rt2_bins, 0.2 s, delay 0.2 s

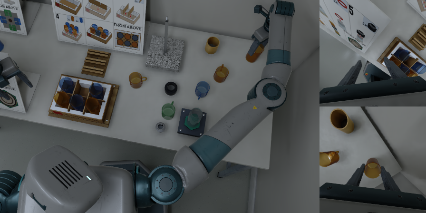R 650 -696 82, 0 0 -100, 50 -86 0, 57. L 457 295 188, 0 0 -100, 51 -86 0, 83. Base. Camera 35 -215 1150, 32 -3 -95, -5 -100 1

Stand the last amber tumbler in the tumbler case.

0 126 134 159 128 128 128 161 128 128 128 128 128 128 91 128 128 128
